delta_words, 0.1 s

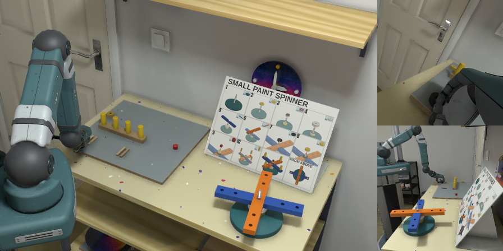R -384 1120 1448, -20 94 27, 32 -20 93, 0, tips 18 33 105, 20 46 105, 6 43 68. Camera 1135, 1 57 82, 100 -2 0

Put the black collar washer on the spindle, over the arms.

R right 0 open 1t500504499i500501499m500500497
